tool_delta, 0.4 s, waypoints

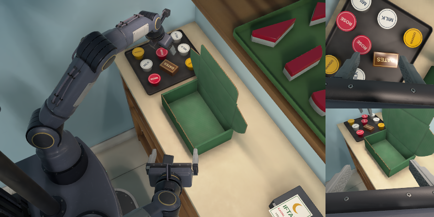R -18 909 401, 11 50 86, 99 -10 -6, 110. L -50 1068 953, 23 93 28, 78 0 -63, 74. Base. Camera 1194, -5 85 52, 100 6 0

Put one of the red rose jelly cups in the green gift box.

R500500501 L504449544502500493500 B500500500
